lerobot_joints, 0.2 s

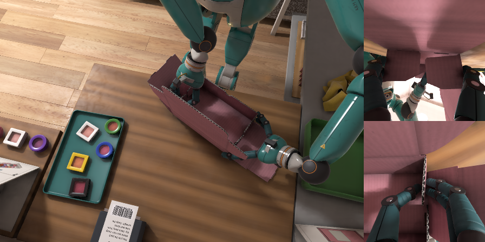R joints 133 12 -126 99 -101 47 41, 471 48 33, 44 -7 -89, -18 -98 -1, 8, tips 0 -14 145, 12 11 146, -12 10 146. L joints 71 65 -73 59 -31 83 -23, 489 271 36, -24 -80 -55, 96 -27 -3, 126, tips 0 84 140, 12 -82 142, -12 -87 139. Torso joints 441. Base. Camera 822 241 817, -34 -19 -92, -46 89 -1
{"right_j1.pos": 133.5, "right_j2.pos": 11.6, "right_j3.pos": -125.7, "right_j4.pos": 98.6, "right_j5.pos": -100.8, "right_j6.pos": 47.3, "right_j7.pos": 40.6, "right_grip.pos": 6, "right_thumb_x.pos": 0.0, "right_thumb_y.pos": -14.3, "right_thumb_z.pos": 145.0, "right_index_x.pos": 11.5, "right_index_y.pos": 11.4, "right_index_z.pos": 146.0, "right_middle_x.pos": -11.5, "right_middle_y.pos": 9.9, "right_middle_z.pos": 146.4, "left_j1.pos": 71.0, "left_j2.pos": 65.3, "left_j3.pos": -73.5, "left_j4.pos": 59.3, "left_j5.pos": -31.1, "left_j6.pos": 82.6, "left_j7.pos": -23.0, "left_grip.pos": 100, "left_thumb_x.pos": 0.0, "left_thumb_y.pos": 84.1, "left_thumb_z.pos": 140.2, "left_index_x.pos": 11.5, "left_index_y.pos": -81.6, "left_index_z.pos": 141.9, "left_middle_x.pos": -11.5, "left_middle_y.pos": -87.1, "left_middle_z.pos": 139.1, "t1.pos": 441.0, "forward.pos": 0.0, "left.pos": 0.0, "turn_left.pos": 0.0}

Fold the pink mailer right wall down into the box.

{"right_j1.pos": 133.5, "right_j2.pos": 11.9, "right_j3.pos": -125.7, "right_j4.pos": 98.8, "right_j5.pos": -100.7, "right_j6.pos": 47.3, "right_j7.pos": 40.5, "right_grip.pos": 22, "right_thumb_x.pos": 0.0, "right_thumb_y.pos": -22.3, "right_thumb_z.pos": 145.0, "right_index_x.pos": 11.5, "right_index_y.pos": 21.4, "right_index_z.pos": 146.0, "right_middle_x.pos": -11.5, "right_middle_y.pos": 22.1, "right_middle_z.pos": 146.6, "left_j1.pos": 70.9, "left_j2.pos": 65.3, "left_j3.pos": -73.4, "left_j4.pos": 59.3, "left_j5.pos": -31.1, "left_j6.pos": 82.5, "left_j7.pos": -23.1, "left_grip.pos": 100, "left_thumb_x.pos": 0.0, "left_thumb_y.pos": 83.1, "left_thumb_z.pos": 141.2, "left_index_x.pos": 11.5, "left_index_y.pos": -82.9, "left_index_z.pos": 141.4, "left_middle_x.pos": -11.5, "left_middle_y.pos": -82.4, "left_middle_z.pos": 141.7, "t1.pos": 441.1, "forward.pos": -0.1, "left.pos": 0.0, "turn_left.pos": 0.0}
